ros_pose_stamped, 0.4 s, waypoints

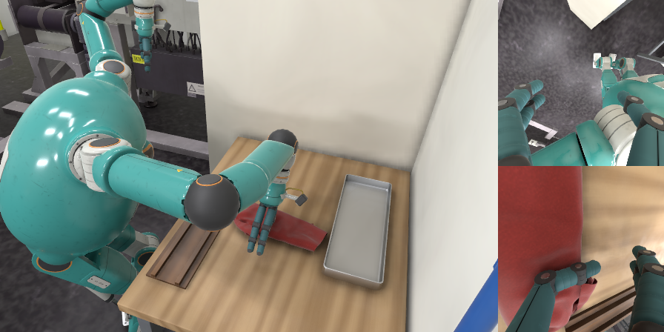R 419 -352 889, -24 -33 -91, -53 -74 41, 47, tips 0 16 128, 12 80 144, -12 80 144. L 197 328 1101, -10 -1 -99, -1 -100 1, 106, tips 0 62 145, 12 -61 146, -12 -61 146. Base. Camera 209 -950 1583, 21 77 -60, 97 -26 1
right_pose: {position: {x: 0.4187, y: -0.3521, z: 0.8894}, orientation: {x: 0.931, y: -0.300, z: -0.067, w: 0.197}}
right_gripper: {position: 0.0468}
right_thumb: {thumb_x: 0.0000, thumb_y: 0.0158, thumb_z: 0.1275}
right_index: {index_x: 0.0115, index_y: 0.0797, index_z: 0.1443}
right_middle: {middle_x: -0.0115, middle_y: 0.0796, middle_z: 0.1442}
left_pose: {position: {x: 0.1967, y: 0.3275, z: 1.1014}, orientation: {x: 0.999, y: -0.004, z: -0.050, w: 0.005}}
left_gripper: {position: 0.1065}
left_thumb: {thumb_x: 0.0000, thumb_y: 0.0622, thumb_z: 0.1453}
left_index: {index_x: 0.0115, index_y: -0.0615, index_z: 0.1461}
left_middle: {middle_x: -0.0115, middle_y: -0.0613, middle_z: 0.1463}
base: {forward: 0.0000, left: 0.0000, turn_left: 0.000}

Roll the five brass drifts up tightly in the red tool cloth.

right_pose: {position: {x: 0.4400, y: -0.3241, z: 0.8886}, orientation: {x: 0.931, y: -0.301, z: -0.065, w: 0.196}}
right_gripper: {position: 0.0482}
right_thumb: {thumb_x: 0.0000, thumb_y: 0.0139, thumb_z: 0.1291}
right_index: {index_x: 0.0115, index_y: 0.0796, index_z: 0.1444}
right_middle: {middle_x: -0.0115, middle_y: 0.0792, middle_z: 0.1440}
left_pose: {position: {x: 0.1971, y: 0.3275, z: 1.1010}, orientation: {x: 0.999, y: -0.009, z: -0.049, w: 0.006}}
left_gripper: {position: 0.1069}
left_thumb: {thumb_x: 0.0000, thumb_y: 0.0629, thumb_z: 0.1451}
left_index: {index_x: 0.0115, index_y: -0.0609, index_z: 0.1465}
left_middle: {middle_x: -0.0115, middle_y: -0.0618, middle_z: 0.1471}
base: {forward: -0.0004, left: -0.0004, turn_left: 0.000}
